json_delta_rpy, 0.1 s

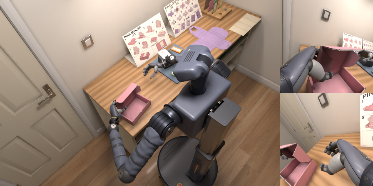R 545 -112 954, -16 89 -44, 96 24 13, 40, tips 15 19 124, 21 74 125, 4 74 125, -13 75 122, -28 77 109. L 488 195 957, 16 -86 -48, -96 -3 -28, 47, tips 15 -16 124, 21 -80 125, 4 -75 125, -13 -73 122, -27 -75 110. Base. Camera -248 535 2184, 48 -33 -82, -68 -73 -11

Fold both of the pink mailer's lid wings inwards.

{"right": {"position": {"x": 0.4, "y": -0.3, "z": -0.1}}, "left": {"position": {"x": 0.2, "y": 0.5, "z": -0.3}, "grip": 0.17, "thumb": {"thumb_x": 0.0, "thumb_y": -3.7, "thumb_z": -1.0}, "index": {"index_x": 0.0, "index_y": 2.9, "index_z": -0.4}, "middle": {"middle_x": 0.0, "middle_y": 1.9, "middle_z": -0.9}}}
